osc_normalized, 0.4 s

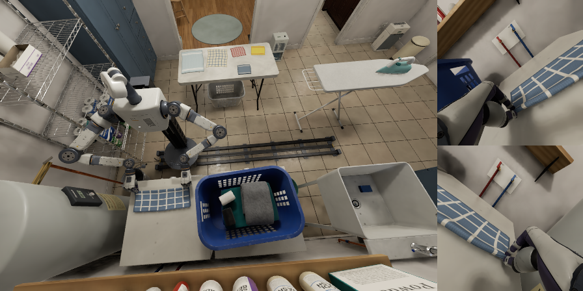R 542 -149 886, 47 0 -88, 88 0 47, 0, tips 15 39 125, 17 53 126, 6 45 63, -10 43 56, -22 41 51. L 541 226 887, 48 0 -88, -88 -1 -48, 0, tips 15 -39 125, 17 -54 126, 7 -45 63, -10 -43 56, -22 -41 51. Base. Camera 717 501 2010, -40 -1 -92, 7 100 -4

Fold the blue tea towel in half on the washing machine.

[-0.068, -0.005, -0.043, -0.001, -0.034, -0.002, 1.00, 0.000, 0.000, 0.000, 0.000, 0.000, 0.000, 0.000, 0.000, 0.000, 0.000, 0.000, 0.000, 0.000, 0.000, 0.000, -0.070, 0.002, -0.047, 0.000, -0.040, 0.000, 1.00, 0.000, 0.000, 0.000, 0.000, 0.000, 0.000, 0.000, 0.000, 0.000, 0.000, 0.000, 0.000, 0.000, 0.000, 0.000, 0.000, 0.000, 0.000]
